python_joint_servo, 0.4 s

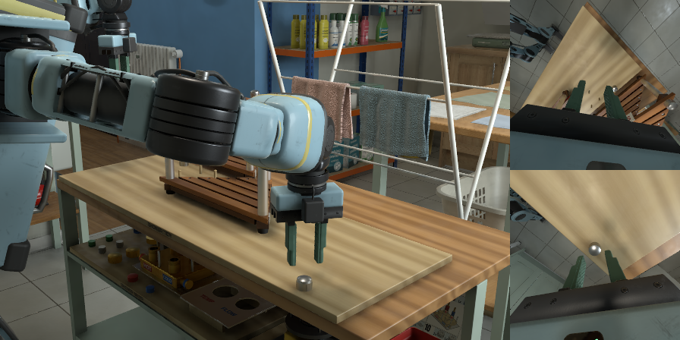R joints 102 75 -99 106 -96 75 -37, 422 -435 75, 0 0 -100, 94 -35 0, 36. L joints 128 71 -95 114 101 -99 -9, 412 366 272, 0 -1 -100, 80 60 0, 35. Torso joints 464. Base. Camera -150 -1176 510, 51 81 -29, 84 -54 0
right.servo_j([1.785, 1.312, -1.732, 1.852, -1.679, 1.313, -0.654])
right.gripper.move(0.036)
left.servo_j([2.236, 1.236, -1.657, 1.996, 1.768, -1.725, -0.154])
left.gripper.move(0.035)
torso.move(0.464)
base.move(0.000, 0.000, 0.000)

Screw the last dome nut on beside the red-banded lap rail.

right.servo_j([1.714, 1.281, -1.755, 1.816, -1.723, 1.238, -0.653])
